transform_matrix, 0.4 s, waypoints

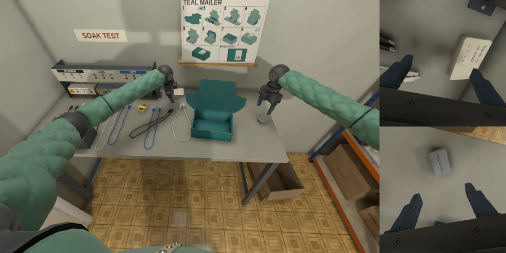R 894 -263 115, 0 0 -100, -84 -54 0, 72. L 983 284 69, 37 -3 -93, 91 19 36, 97. Base. Head 10 48. Camera 145 15 736, 65 12 -75, 18 -98 0
right matrix: 0.544 -0.839 0.001 0.894 -0.839 -0.544 0.002 -0.263 -0.001 -0.002 -1.000 0.115; gripper: 0.072
left matrix: -0.170 0.914 0.369 0.983 0.980 0.195 -0.030 0.284 -0.099 0.357 -0.929 0.069; gripper: 0.097
base: 0.000 0.000 0.000
head: 0.183 0.833

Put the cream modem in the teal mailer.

right matrix: 0.544 -0.839 0.000 0.896 -0.839 -0.544 0.001 -0.263 -0.001 -0.001 -1.000 0.113
left matrix: -0.184 0.953 0.239 1.043 0.978 0.202 -0.055 0.293 -0.101 0.224 -0.969 0.039
